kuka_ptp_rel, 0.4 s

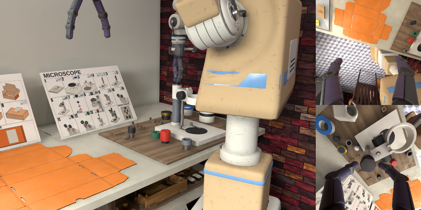R joints 131 38 -128 116 -67 22 34, 360 -296 244, 0 0 -100, -61 79 0, 49, tips 0 -33 146, 0 32 147. L joints 159 24 -136 97 -78 57 -126, 350 290 439, 0 0 -100, 0 -100 0, 126, tips 0 75 146, 0 -74 147. Torso joints 531. Base. Camera -192 939 452, 45 -86 -24, -88 -47 1

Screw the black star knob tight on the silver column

R: PTP_REL {A1 -0.76, A2 0.14, A3 1.04, A4 0.26, A5 -0.96, A6 -0.76, A7 -24.90}
R: GRIP(49.3)
L: PTP_REL {A1 -0.02, A2 0.06, A3 0.04, A4 0.08, A5 0.03, A6 -0.06, A7 0.08}
